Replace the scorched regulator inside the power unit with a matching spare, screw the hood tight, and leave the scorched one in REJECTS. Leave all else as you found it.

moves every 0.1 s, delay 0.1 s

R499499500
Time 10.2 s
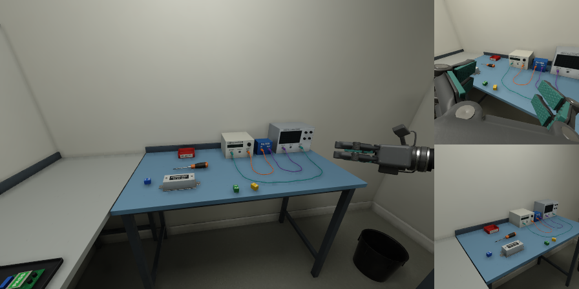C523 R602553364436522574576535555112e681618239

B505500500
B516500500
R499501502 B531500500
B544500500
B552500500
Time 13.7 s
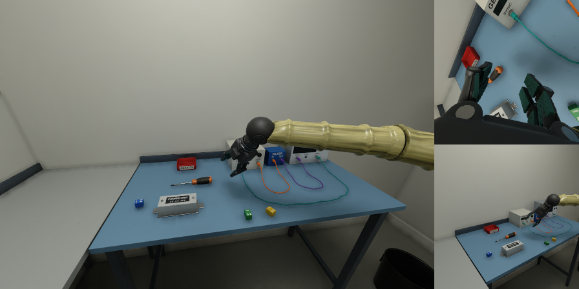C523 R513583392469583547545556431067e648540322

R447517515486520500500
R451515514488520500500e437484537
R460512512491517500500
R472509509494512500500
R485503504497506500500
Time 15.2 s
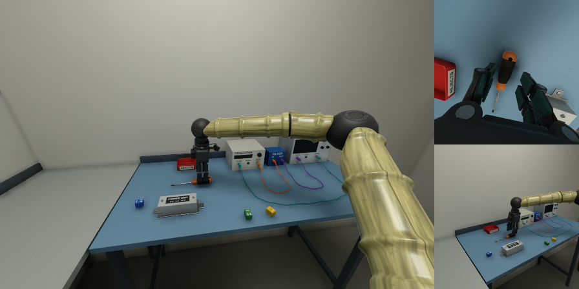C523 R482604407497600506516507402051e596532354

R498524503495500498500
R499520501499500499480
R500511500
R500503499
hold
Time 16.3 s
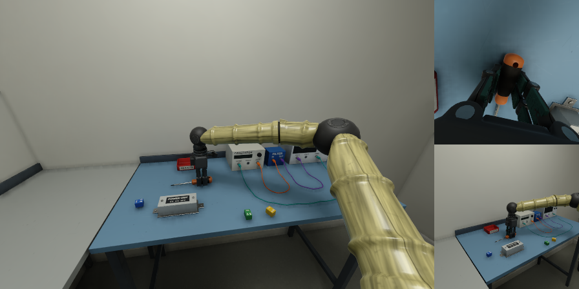C523 R481614409500600501516501401032e590539359

R498472500501497500500
R496470500503495500500
R492471499506489500500
R489470498509482500500
R485470498513475499500e500489495
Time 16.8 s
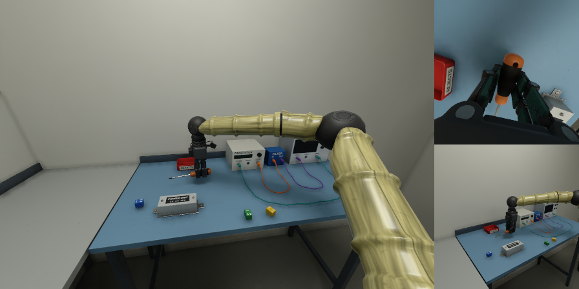C523 R480601409500600505526505404032e589532356

R481471498517468498500
R479475497519465495500
R478477496520464492500
R478479497520466490500
R479480498519468488500
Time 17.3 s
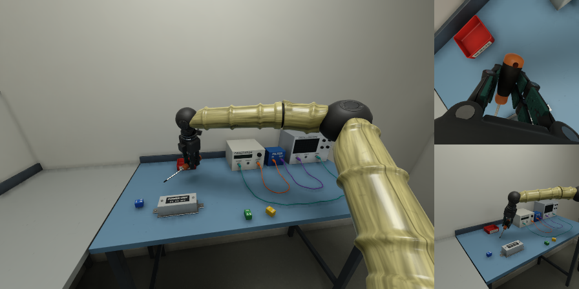C523 R470586407495594534576526440032e588524353

R479480498520468486500
R478481496521469484500
R481487495519474484500e488486494
R485495494516480485500e489490496
R491503493511487490500
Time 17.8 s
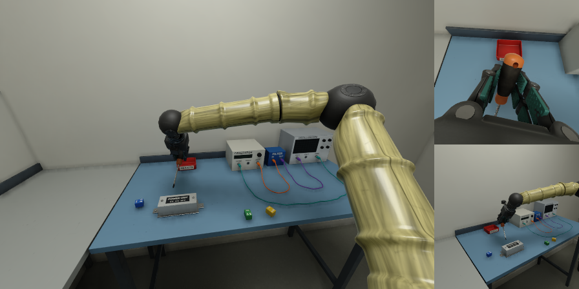C523 R459577406491577563599511501032e582515349

R496509492505493495500
R499514492502497498500
R500516493
R500510496
hold
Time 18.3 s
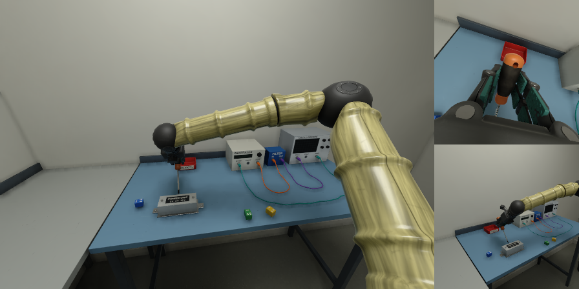C523 R456582402489570570599500516032e579514349

hold
hold
R501496491495500499500
R502492483490500498500
R503487478484500497500
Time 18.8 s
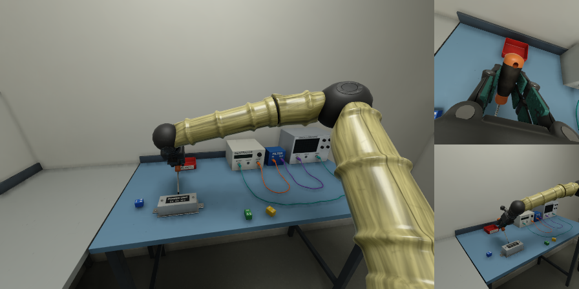C523 R457582399490574566599500515032e580514348

R503486476478500496500
R504485475475500496500
R504486474474500497500
R503489473475500497500
R503492473476500496500e496510508
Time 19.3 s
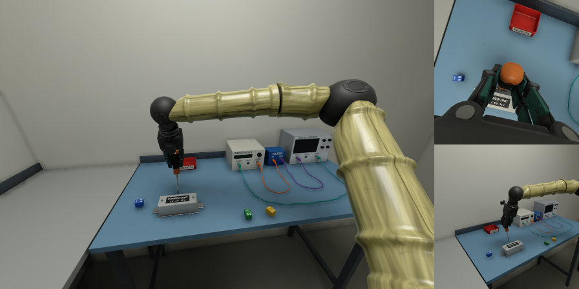C523 R459574386495595532599500516032e581513348

R503495473477500496500
R503497477479501497500
R502499486487501498500
R501500495495500499490
hold
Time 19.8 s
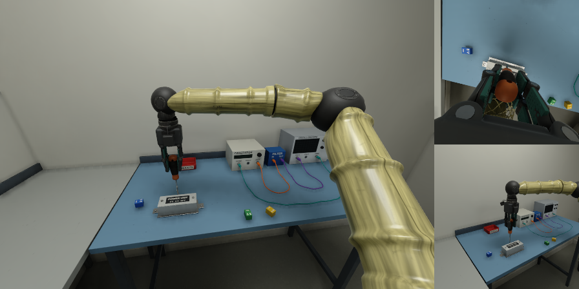C523 R460572375500600501599500515032e579517351

hold
hold
R500499500
R499494502
R499486503
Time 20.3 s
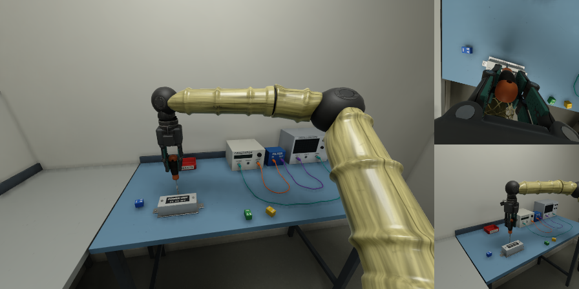C523 R460572375500600500599500515031e579518351

R499474502
R502464500
R513469494500499500500
R525481488500499500500e525497492
R535491485500499500500
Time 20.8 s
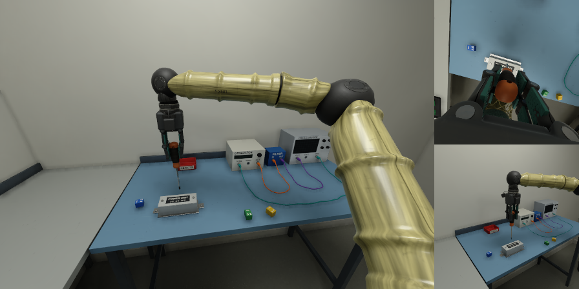C523 R464558374500600500599500516031e580513348

R536497484500498500500
R524500488
R511500493499499499500
R503500498499499499500
hold
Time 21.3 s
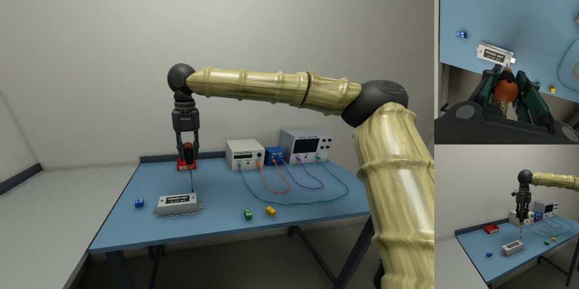C523 R477557368500600500598500519031e594513344

hold
hold
hold
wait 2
R499512503500503500500
R498523506500506500500
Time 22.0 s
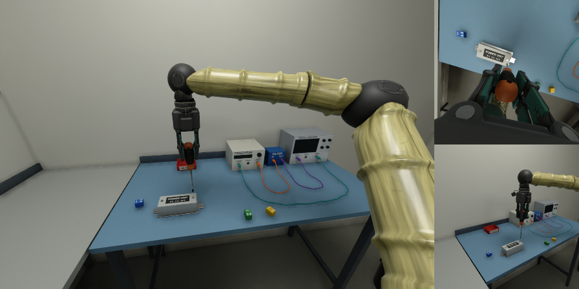C523 R477557368500600500598500519031e594513344

R498520505
R499511502
R499506499
R500505499
hold
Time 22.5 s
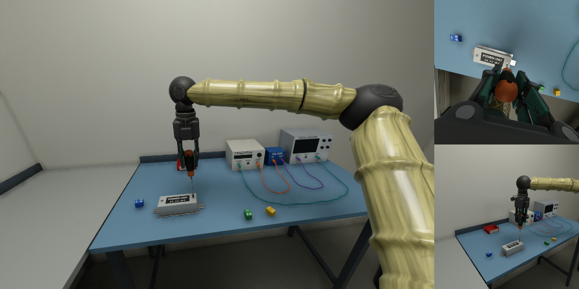C523 R476565370500600500599500514031e594516346

hold
R500503500500477500500e501513507
R500503500500454500500
R501503500500447500500
R501503500500447500500e502523513
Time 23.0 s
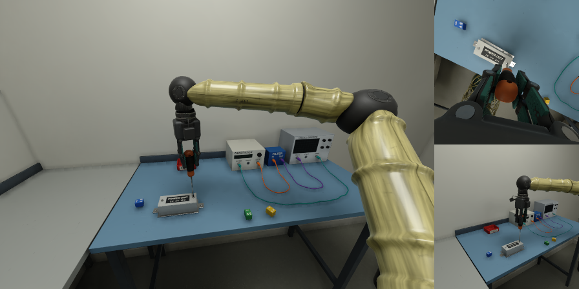C523 R476565370500600500589500545031e594519348

R501503500501447500500
R501504501501448500500
R501504500501448500500e499520510
R501504501502447499500e498521510
R500504501501447499500e498519509
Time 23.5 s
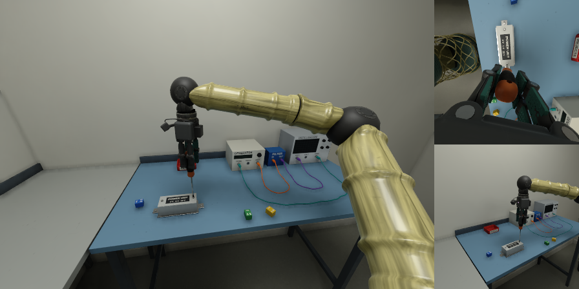C523 R477565370499600499511501599031e594531354

R500504501501447500500e498519509
R500504500502447500500e498519508
R500504501502448501500e498518507
R500504501501447501500e498518507
R500504501501447501500e497520508
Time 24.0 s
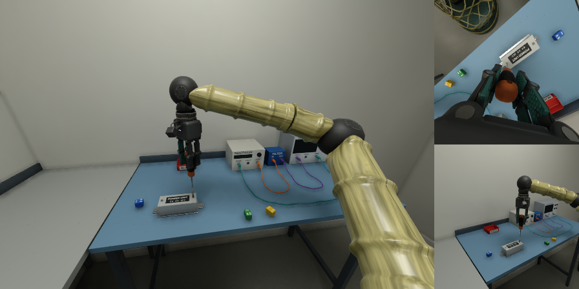C523 R477565369501600499423501563031e592540358

R499504501501447501500
R499504501500447501500
R499504501500447501500e496520507
R499504500500447502500
R499504501500448502500
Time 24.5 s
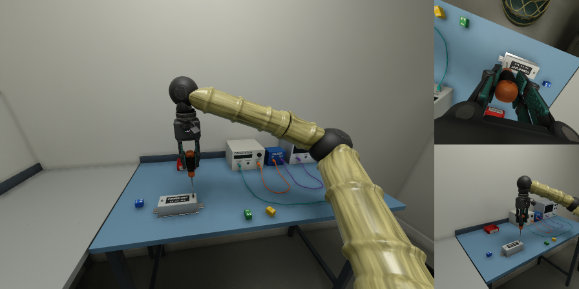C523 R477565369501600500405501469031e589549362

R499504500500447501500e496519506
R498503500499452501500e496516505
R498497500499471501500e502498499
R499491500499495502500e506483494
R500490499500522502500e508479492
